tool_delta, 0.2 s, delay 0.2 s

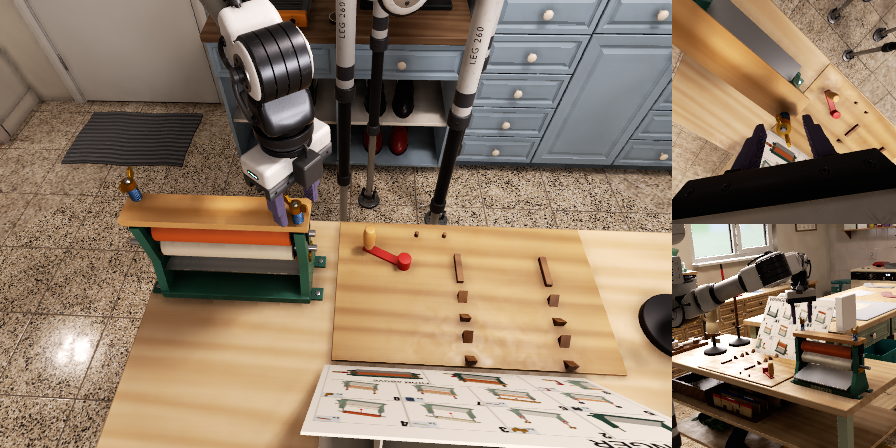R -68 463 381, 0 100 0, 66 0 75, 51. Base. Camera 707, -2 80 60, 100 2 0

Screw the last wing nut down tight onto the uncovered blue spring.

R501499500500500414500 B500500500
